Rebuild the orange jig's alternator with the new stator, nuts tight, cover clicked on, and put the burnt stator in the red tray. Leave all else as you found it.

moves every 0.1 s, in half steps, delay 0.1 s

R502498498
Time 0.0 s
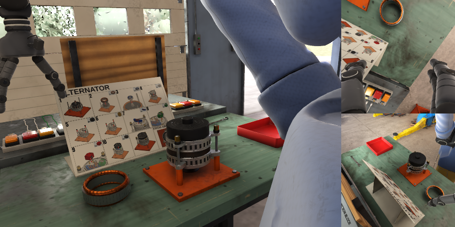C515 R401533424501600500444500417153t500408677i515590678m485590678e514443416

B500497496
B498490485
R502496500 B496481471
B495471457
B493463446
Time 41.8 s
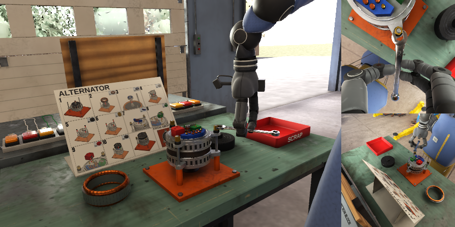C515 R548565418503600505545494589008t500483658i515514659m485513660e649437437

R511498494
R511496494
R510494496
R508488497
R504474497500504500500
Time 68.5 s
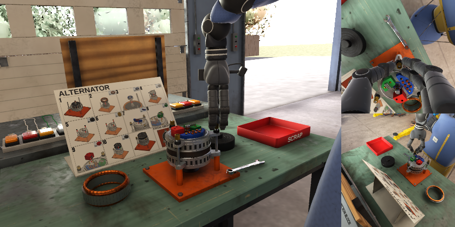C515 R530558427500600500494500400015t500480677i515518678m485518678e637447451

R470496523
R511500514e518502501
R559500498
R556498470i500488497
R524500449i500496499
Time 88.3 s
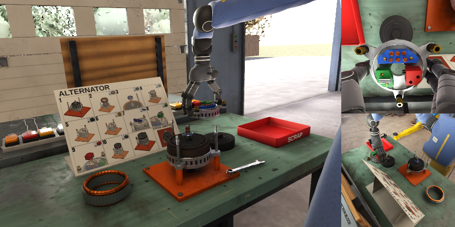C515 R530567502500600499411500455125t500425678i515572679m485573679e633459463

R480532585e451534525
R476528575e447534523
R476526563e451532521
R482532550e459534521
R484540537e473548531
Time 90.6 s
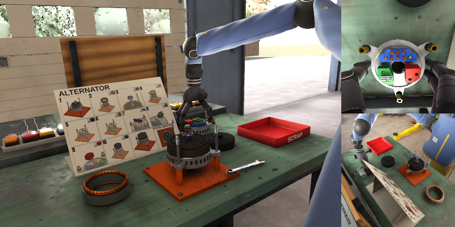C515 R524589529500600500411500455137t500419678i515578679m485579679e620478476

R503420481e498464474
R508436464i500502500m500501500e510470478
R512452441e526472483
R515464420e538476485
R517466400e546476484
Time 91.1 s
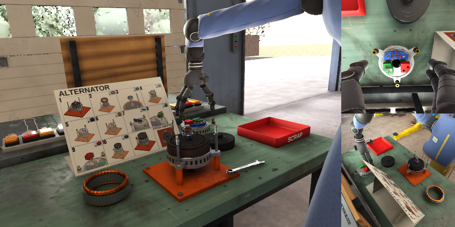C515 R526572522500600500411500455150t500413677i515585678m485585678e623468470

R517462387e546474482
R506460379e533474480
R491458378e517474479
R473458379e493456459
R462456385e477448451
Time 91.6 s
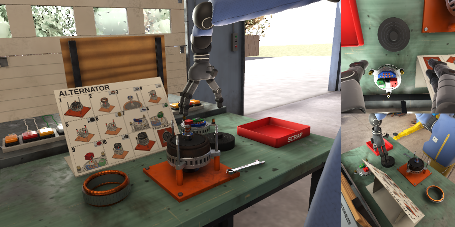C515 R528562493500600501411500455150t500413677i515585678m485585678e634459463

R455458390e471462460
R454460394e469476473
R453466392e468484477
R456468386e466484477
R461474377e468486481
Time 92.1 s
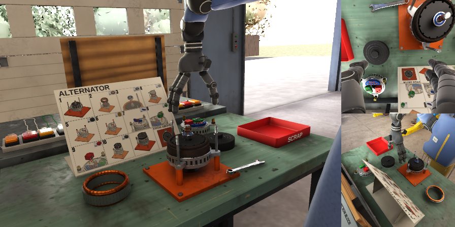C515 R517552464500600501411501455150t500413677i515585678m485585678e627449452

R467482376e471488485
R475492389e474494490
R483500403e479500495
R487512425e481508505
R491528445e482516515
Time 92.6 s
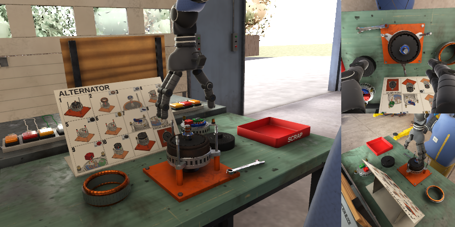C515 R510548437500600501411501455150t500413677i515585678m485585678e620445447

R495548468e482526525
R498564486e483532533
R497578494e480540540
R499582496e479542542
R500570498e482536536
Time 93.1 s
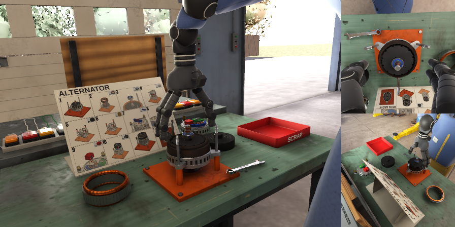C515 R509563427500600501411500455150t500413677i515585678m485585678e614451452

R500550498e486528527
R499526496e494516515
hold
hold
hold
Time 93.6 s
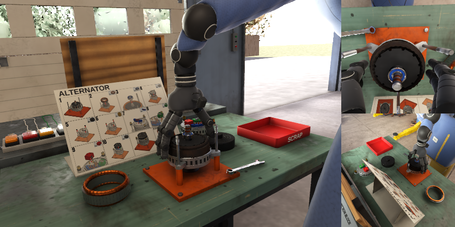C515 R509575427500600500411500455150t500413677i515585678m485585678e611456457

Rt500505500i500496500m500496500
Rt500513500i500488500m500488500
R500498498
Rt500509500i500489500m500489500
Rt500496500i500489500m500489500
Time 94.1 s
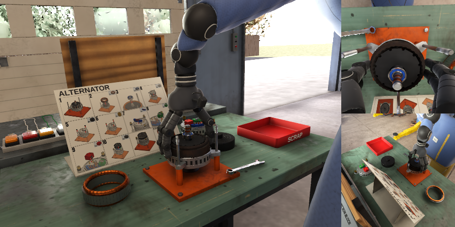C515 R509575427500600500411500455128t500424677i515574678m485574678e611456457

Rt500492500i500489500m500489500
Rt500502501i500498500m500498500
Rt500505501i500499501m500499501
hold
Rt500507501i500494501m500493501
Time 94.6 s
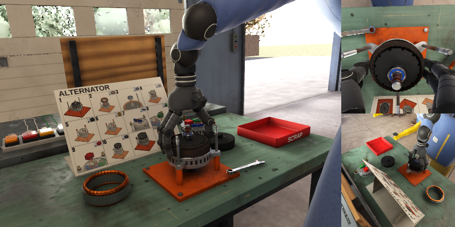C515 R509575427500600500411500455125t500423677i515570678m485570678e611456457

Rt500505500
R498498498i500493500
R500492498
R500476498
R500456498t500505501
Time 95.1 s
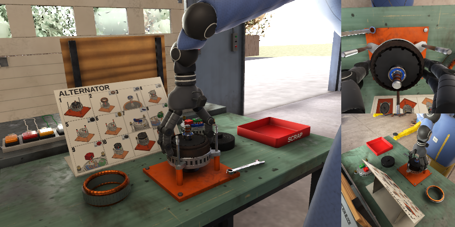C515 R509574427500600500411500455122t500424677i515568678m485569678e611456457

R502434498t500506501i500494500m500493500
R502418498t500508501i500492501m500491500e525464467
R499412496t500507500i500494500m500494500e522462462
R499414496t500508500i500494500m500494500e520464462
R502436502500502498500t500501499i500498500m500498500e516476475
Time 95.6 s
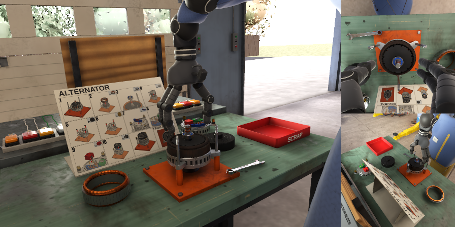C515 R509555427500600500411500455105t500433678i515560678m485560679e616448450

R502470502t500502499i500499500e509490490
Rt500503499e502500500
R498500498500500500500t500506500
Rt500510500i500493500m500493500
Rt500501500i500500499m500500499
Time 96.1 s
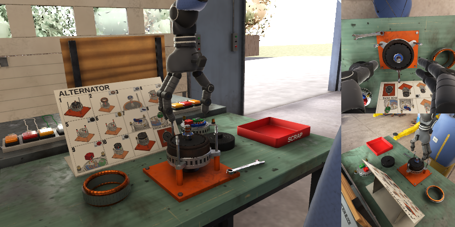C515 R509549428500600500410500456097t500439677i515558678m485558679e619445447

R499498496500508500500t500502500i500498500m500498500
R499502496500530500500i500502500m500502500
R501506496500552500500t500501500
R501508494500572500500e493518519
R501510492500584500500e491520520
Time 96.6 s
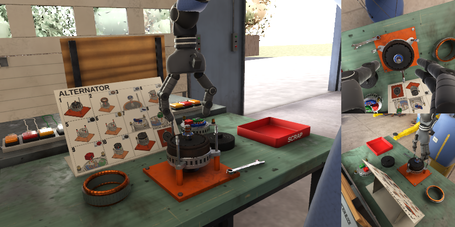C515 R509550428500600500403500475092t500442677i515556678m485556678e618447449

R501510492500586500500e490524524
R501510494500586500500e496514515
R501510494500588500500e502498498
R501510492500576500500e496512511
R498508490500546500500e479556556
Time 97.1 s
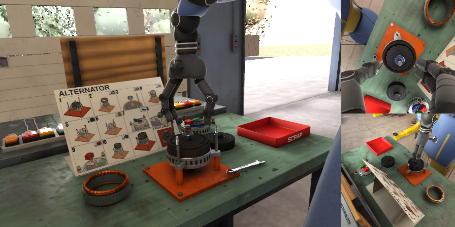C515 R510553427500600501415500553092t500442677i515556678m485556678e617450452

R499508496498520500500e466596587
R500506502e470592576
R502502500500502498500e482552540
hold
hold
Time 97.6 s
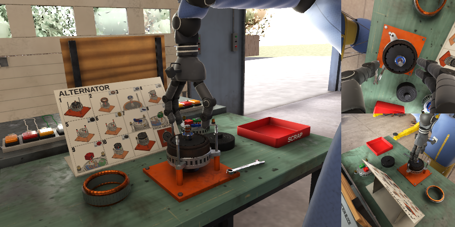C515 R510555427499600499429500571092t500442677i515556678m485556678e612467467

hold
hold
hold
R498484498500482500500t500498500i500502500m500502500e516466475
R497472496500460500500t500490500i500511500m500511500e529430444
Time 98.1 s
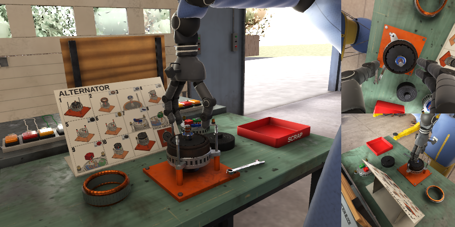C515 R510555426500600500428500569092t500442677i515556678m485556678e611466466

R497476494502442502500t500482500i500519500m500519500e536410423
R496490499502428502500t500477500i500525500m500525500e528430436
R496496503500420500500t500481500m500520499e516464463
R495500505500418500500i500511499
R496498503500420500500t500494499e508486486
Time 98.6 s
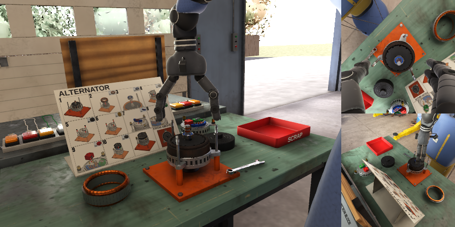C515 R509551427500600500401500515145t500416677i515583678m485583678e617449451

R496496499500422500500m500501500
R496498499500434500500i500501500
R496500499500450502500e504492489
R498498500500472502500
hold
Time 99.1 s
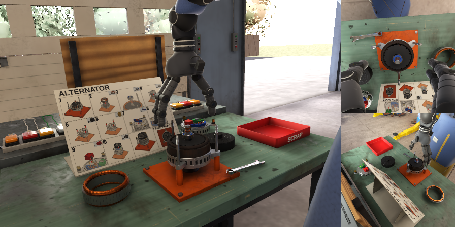C515 R508551427500600500409500459151t500412676i515585678m485586678e618445447

R500498498t500501501
hold
R499502496
R499526496502500498500
R499556496
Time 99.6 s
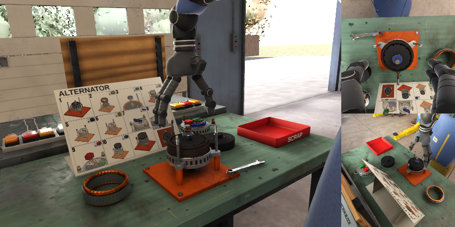C515 R509552427500600500411500455150t500413677i515586678m485586678e618445446

R498578498
R500588498e476540541
R500576498e481534532
R501554496e486528525
R499528496e495518517
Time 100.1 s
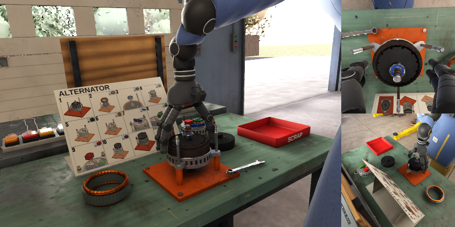C515 R509572427501600500411501455150t500413677i515586678m485586678e612453454

R499508496
hold
hold
R500498498t500503500i500497500m500497500
Rt500511500i500488500m500488500
Rt500511500i500488500m500488500
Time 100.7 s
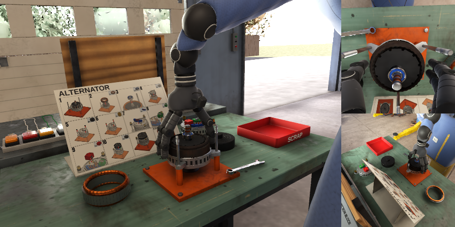C515 R509575427500600500411501455150t500413677i515585678m485585678e611455456

Rt500509500i500489500m500489500
Ri500489500m500489500
Rt500493500i500488500m500489500
Rt500499501i500498501m500498501
Rt500503501i500500501m500500501
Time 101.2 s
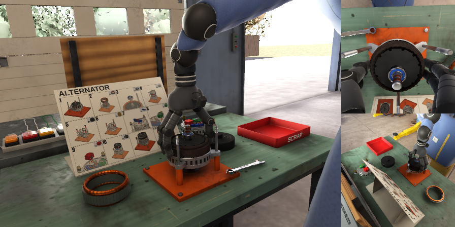C515 R509574427500600500411500455124t500422677i515568678m485569678e611455456

Rt500505501i500500501m500499501
Rt500507500i500494500m500494500
Rt500505500m500493500
R500498498
R500494498
R500486498t500506501i500493501m500493501
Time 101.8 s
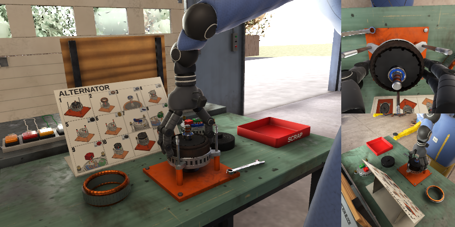C515 R509574427500600500411500455123t500423677i515568678m485569678e611455456

R500478498t500507501m500492501
R500470498t500508501i500492501
R500466498t500508501m500491501
R500464498t500509501i500491501m500490501
R500466498i500493500m500492500
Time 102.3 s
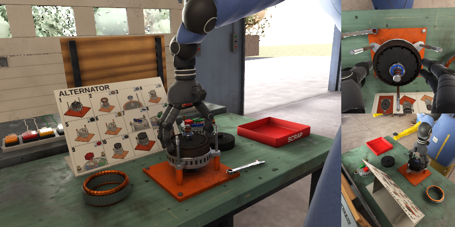C515 R509569427500600500411500455116t500427677i515565679m485566679e613453454

R499468496i500494500e510486488
R499474496t500504499i500496499m500497499e508488488
R499484496t500506499i500495499m500495499e505494495
Rt500504499i500500499m500500499e502500502
Rt500504499i500502500m500501500
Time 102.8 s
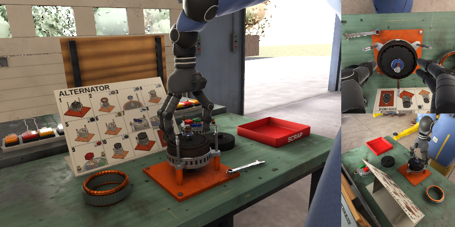C515 R509562427500600500411500455100t500435678i515557678m485558678e615450451

hold
Rt500497499i500507500m500507500
Rt500487500i500514500m500514500
Rt500478500i500522500m500521500
Rt500480501i500523500m500518501
